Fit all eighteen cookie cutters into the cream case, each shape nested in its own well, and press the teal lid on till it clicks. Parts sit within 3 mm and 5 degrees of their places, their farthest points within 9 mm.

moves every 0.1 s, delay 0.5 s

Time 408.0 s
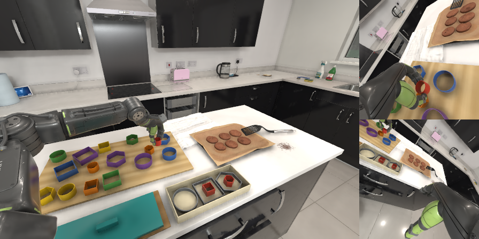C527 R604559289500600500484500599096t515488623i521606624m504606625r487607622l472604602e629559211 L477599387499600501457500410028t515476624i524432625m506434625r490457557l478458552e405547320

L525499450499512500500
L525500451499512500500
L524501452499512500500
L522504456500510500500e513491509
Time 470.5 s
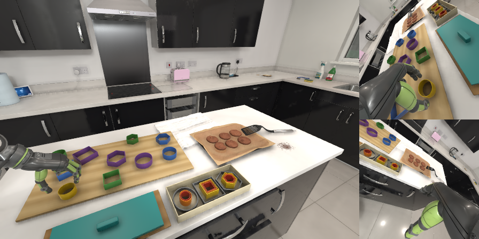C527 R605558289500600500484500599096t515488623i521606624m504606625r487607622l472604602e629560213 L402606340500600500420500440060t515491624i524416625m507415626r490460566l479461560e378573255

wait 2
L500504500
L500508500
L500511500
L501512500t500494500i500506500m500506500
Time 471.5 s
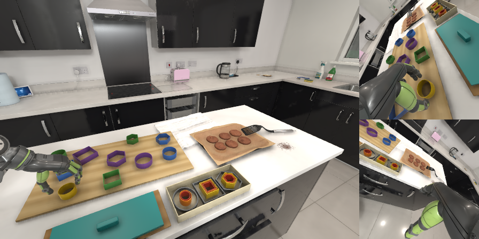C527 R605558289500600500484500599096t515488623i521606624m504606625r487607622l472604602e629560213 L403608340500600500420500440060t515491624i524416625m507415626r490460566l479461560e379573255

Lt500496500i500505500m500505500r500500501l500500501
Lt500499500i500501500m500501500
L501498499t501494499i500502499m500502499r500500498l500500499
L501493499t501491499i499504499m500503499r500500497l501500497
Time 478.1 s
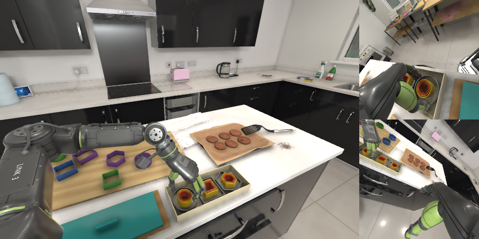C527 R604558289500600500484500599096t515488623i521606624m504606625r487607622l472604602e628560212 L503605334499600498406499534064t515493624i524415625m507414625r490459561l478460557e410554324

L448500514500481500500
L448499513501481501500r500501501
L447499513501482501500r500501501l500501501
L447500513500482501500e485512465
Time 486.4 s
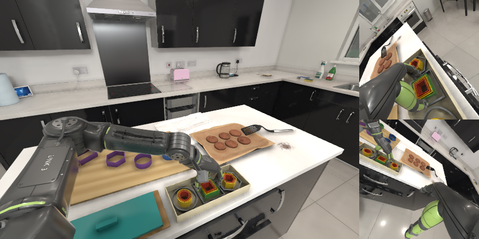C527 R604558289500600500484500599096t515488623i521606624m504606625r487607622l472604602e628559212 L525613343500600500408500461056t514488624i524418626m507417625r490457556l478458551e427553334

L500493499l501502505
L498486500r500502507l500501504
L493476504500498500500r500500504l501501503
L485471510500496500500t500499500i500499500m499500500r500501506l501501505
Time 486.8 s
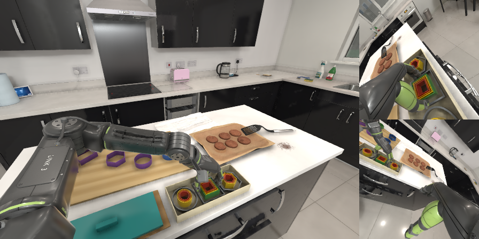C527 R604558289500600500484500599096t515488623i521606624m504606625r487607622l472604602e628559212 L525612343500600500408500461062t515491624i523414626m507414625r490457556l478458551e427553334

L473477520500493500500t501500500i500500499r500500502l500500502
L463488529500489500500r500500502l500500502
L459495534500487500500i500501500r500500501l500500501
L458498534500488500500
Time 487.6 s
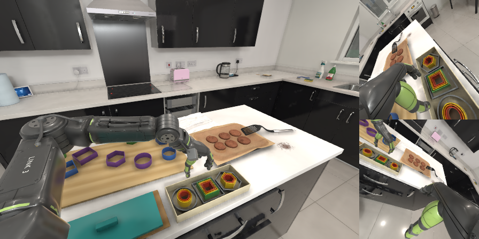C527 R604558289500600500484500599096t515488623i521606624m504606625r487607622l472604602e628559212 L513600353500600500414500449069t515495625i523411625m506411625r490459565l478461558e414551328

L459499533500487501500
L459499533500488501500e493499493
L460499533501488500500e494497494
L460498533501488500500e496501497
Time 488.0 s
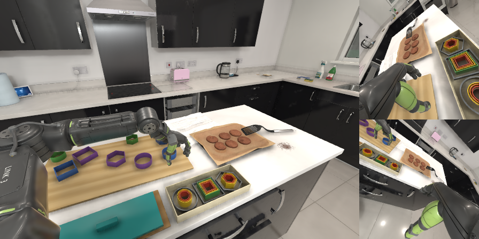C527 R604558289500600500484500599096t515488623i521606624m504606625r487607622l472604602e629559212 L495601369501600500425500434069t515495625i523412626m506411625r490460566l478461559e406554321

L460498532500487500500e499502499
L460499532500487500500e501500501
L460499533501488501500e503498502
L460499532501488501500
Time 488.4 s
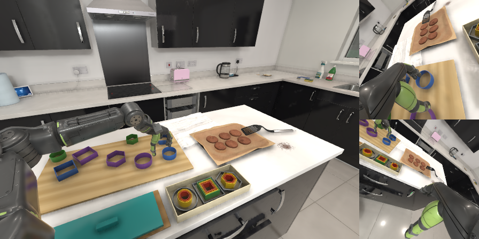C527 R604558289500600500484500599096t515488623i521606624m504606625r487607622l472604602e629559212 L477600384500600499439500421069t515495625i523412626m506411625r490460566l478461559e402554318

L461500532500488500500
L463501531500488500500
L468505526501490500500
L476508519501492500500
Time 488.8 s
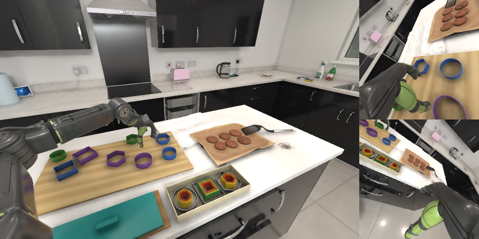C527 R604558289500600500484500599096t515488623i521606624m504606625r487607622l472604602e629559212 L459601399501600499455500411069t515495625i523412626m506411625r490460566l478461559e402554318

L486510511501495501500
L494508504
L498504500
hold
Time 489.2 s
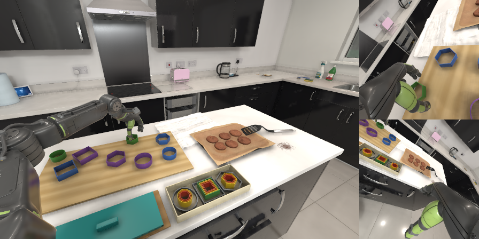C527 R605558289500600500484500599096t515488623i521606624m504606625r487607622l472604602e629559211 L442601414500600499472499404069t515495625i523412626m506411625r490460566l478461559e406555321

hold
L501499498500500500500
hold
L501498498
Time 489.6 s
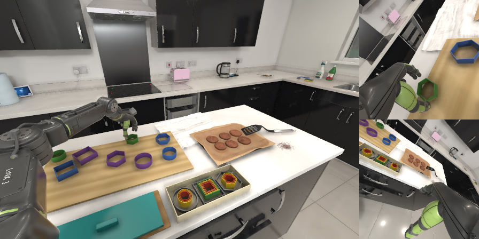C528 R604558289500600500484500599096t515488623i521606624m504606625r487607622l472604602e629559211 L437606418500600500478500403069t515495625i523412626m506411625r490460566l478461559e407556322

L502498497
hold
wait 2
L500502499
L500506499
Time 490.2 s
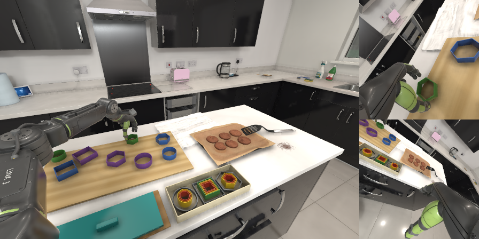C528 R604558289500600500484500599096t515488623i521606624m504606625r487607622l472604602e629559211 L437606418500600500478500403069t515495625i523412626m506411625r490460566l478461559e407556322

L500508499
L500509498t500495500i500505500m500506500
L501506498t500499500i501500500m500501500
L501503498t500494500i500502500m500503500r500500499l501500499
Li500504500m500505500r500500501l501500501
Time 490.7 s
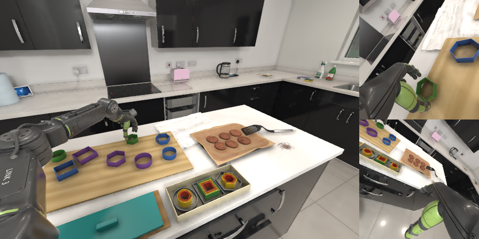C527 R604558289500600500484500599096t515488623i521606624m504606625r487607622l472604602e629559211 L437607418500600500478500403069t515495625i523412626m506411625r490460566l478461559e407556322

Li500504500m500505500
L500498499t499496500i500504500m500505500r500500501l500500501
Lt499501500i500505500m501500500
hold
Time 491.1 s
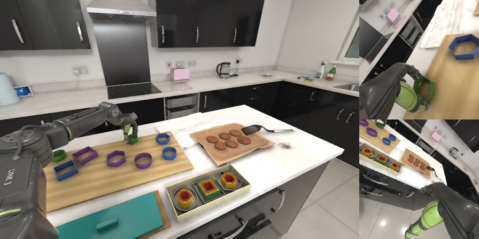C528 R604558289500600500484500599096t515488623i521606624m504606625r487607622l472604602e629559211 L437611418500600500478500403064t516493625i524414626m506414625r490460566l478461559e407557322

Lt500496500i500501500m500502500r500500499
Lt501490499i500501499m500505499r500500497l500500498
Lt501488499l501500497
Li499504500m500505499r500500497
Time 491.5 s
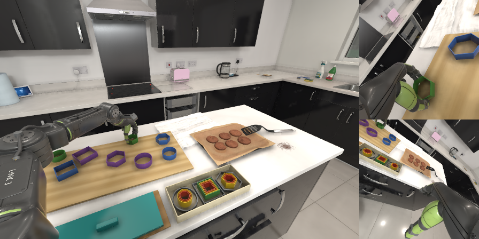C527 R604558289500600500484500599096t515488623i521606624m504606625r487607622l472604602e629559211 L437611418500600500478500403057t515490625i524417626m506418626r490460567l479461560e407557323

Li499505500m500506499r500500497l501499497
Lt501492500r500500497
Lr500500497l500500498
Lr500500497l500500498
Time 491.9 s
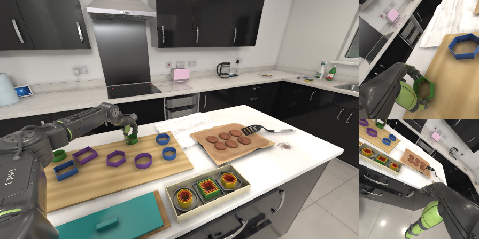C527 R604558289500600500484500599096t515488623i521606624m504606625r487607622l472604602e629559211 L437611418500600500478500403056t515489624i524418625m506418625r490460565l479461559e407557323

hold
L500497499t500490499i500504500r500499497l500499498
hold
hold
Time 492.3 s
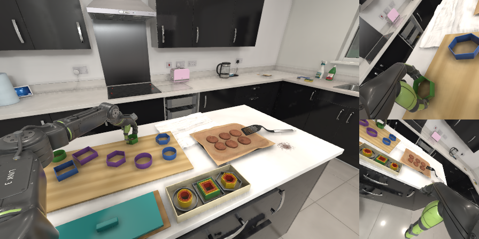C528 R604558289500600500484500599096t515488623i521606624m504606625r487607622l472604602e629559211 L437611418500600500478500403055t516489624i523418625m507418625r490460561l479460555e407557322

Lt500491499r499499498l500499498
hold
L500495498
L500489498
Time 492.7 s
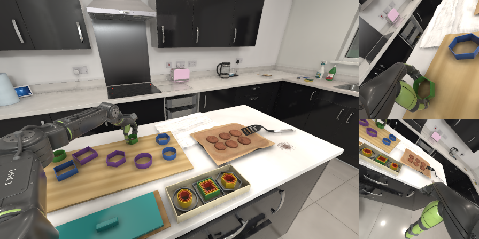C528 R604558289500600500484500599096t515488623i521606624m504606625r487607622l472604602e629559211 L437611418500600500478500403055t516489624i524418625m507419625r490459558l479460553e408557323

L502479497
L507468494r500499500l500499500
L518468488500499501500
L533478479e496492495
L543488473500499500500e497493497
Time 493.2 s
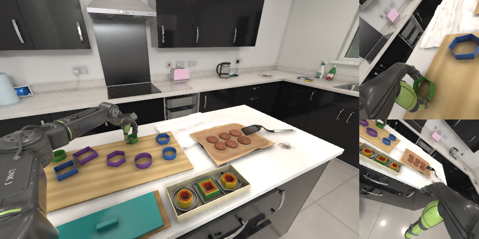C528 R604558289500600500484500599096t515488623i521606624m504606625r487607622l472604602e629559211 L437610418500600500478500403055t516489624i524419625m507419625r490458556l478459551e407557322

L546494471500498500500
L546498471
L547499471500499500500
L546499471
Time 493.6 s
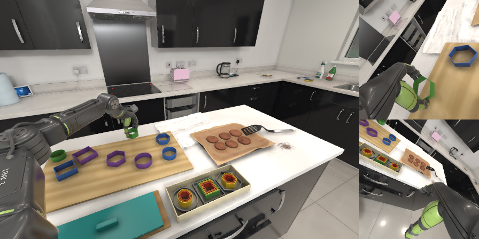C528 R605558289500600500484500599096t515488623i521606624m504606625r487607622l472604602e629559211 L443599415499600500478500402055t516489624i524419625m507419625r490458556l478458551e406553321

L546499471500499499500
L546499471500498499500e516494511
L546499471e521490513
L547498471499499500500
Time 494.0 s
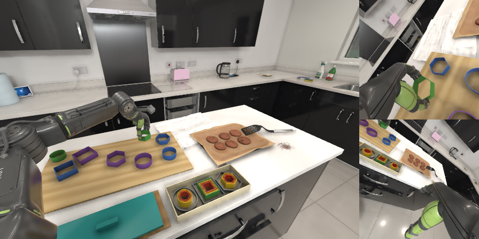C527 R604559289500600500484500599096t515488623i521606624m504606625r487607622l472604602e629559212 L462597403499600500480500402055t516489624i524419625m507419625r490457556l478458551e406552322

L547498471499499500500
L546499471
L546500470500499499500
L546499471e539492514
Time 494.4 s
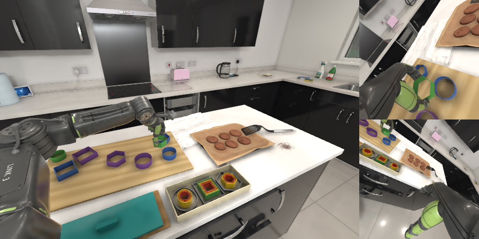C527 R604559289500600500484500599096t515488623i521606624m504606625r487607622l472604602e629559212 L483597390500600501482501402055t516489624i524419625m507419625r490457556l478458551e413550326

L546498471500499500500e540490512
L546498471499499500500
L545499471499499500500
L545500471500499500500
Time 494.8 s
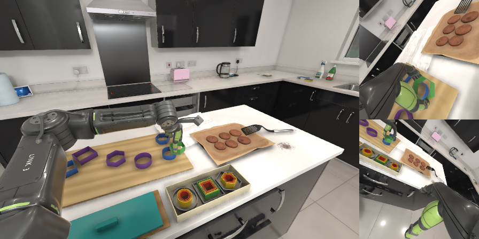C527 R604558289500600500484500599096t515488623i521606624m504606625r487607622l472604602e628559212 L503597378499600500484500401055t516489624i524419625m507419625r490457556l478458551e426548333

L545502471500498499500e548497503
L540505474e545498500
L532508479e538501498
L521511485
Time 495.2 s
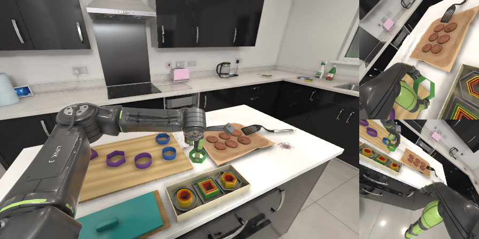C527 R604558289500600500484500599096t515488623i521606624m504606625r487607622l472604602e628559212 L523597365500600500486500401055t516489624i524419625m507419625r490457556l478458551e444544337

L510511492
L502508498
hold
hold
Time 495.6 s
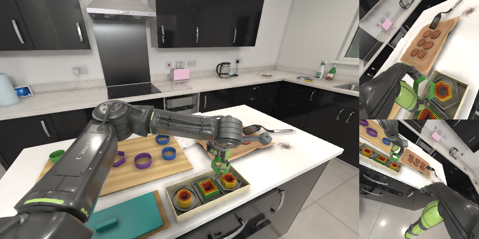C527 R604559289500600500484500599096t515488623i521606624m504606625r487607622l472604602e628559212 L541599354500600500488500401055t516489624i524419625m507419625r490457556l478458551e463544338

hold
L499498499500499500500
hold
L499499500500500500500
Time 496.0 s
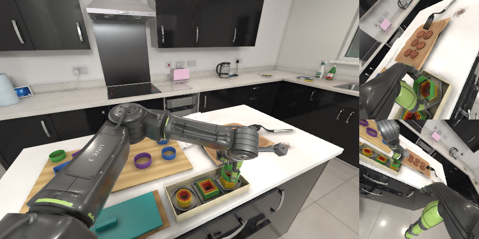C527 R604558289500600500484500599096t515488623i521606624m504606625r487607622l472604602e628559212 L546603351500600500488500401055t516489624i524419625m507419625r490457556l478458551e467546338

L498500501
L498502502500501501500
L498505502
L499509500501501500500
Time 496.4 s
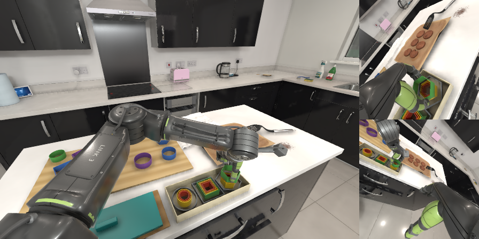C527 R604558289500600500484500599096t515488623i521606624m504606625r487607622l472604602e628559212 L546603351500600500489500401055t516489624i524419625m507419625r490457556l478458551e467546338

L499512500
L499514500
L499513500
L499511500
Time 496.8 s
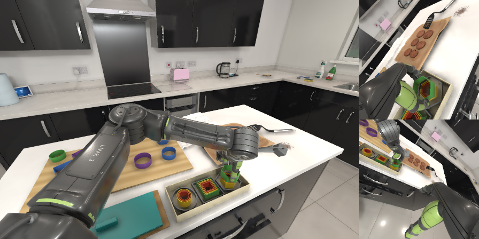C527 R604558289500600500484500599096t515488623i521606624m504606625r487607622l472604602e628559212 L546604352499600500488500401055t516489624i524419625m507419625r490457556l478458551e467546338

L498507499
L498502499
hold
Lt499491499
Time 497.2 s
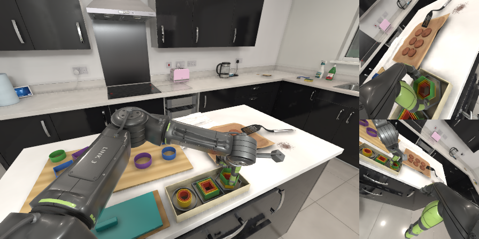C527 R604558289500600500484500599096t515488623i521606624m504606625r487607622l472604602e628559212 L546610352499600501487501401055t516489624i524419625m507419625r490457556l478458551e467550338

hold
hold
L499499500
L498499501
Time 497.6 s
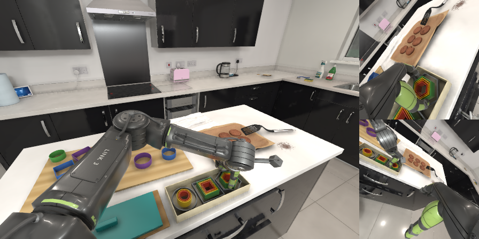C527 R604558289500600500484500599096t515488623i521606624m504606625r487607622l472604602e628559212 L546612352499600501487501401055t516489624i524419625m507419625r490457556l478458551e467551338

hold
hold
hold
Lt500495500i500502500m500502500
